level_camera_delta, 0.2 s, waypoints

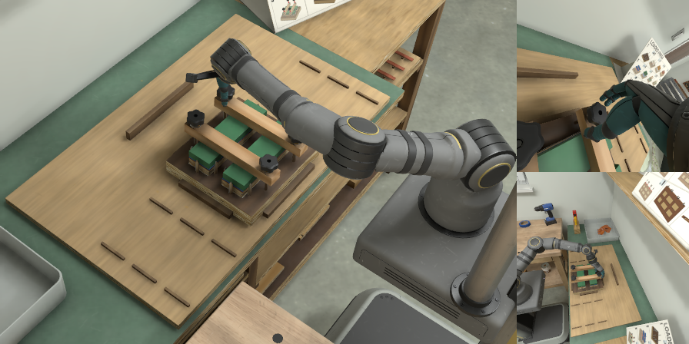R 0 1181 1181, 0 100 0, 3 0 100, 55, tips 12 6 104, 18 74 105, 4 73 105. Base. Camera 1326, 5 78 63, 100 -6 0

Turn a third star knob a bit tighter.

R506474495500494500499t500499501i500500500m500500500 B500500500
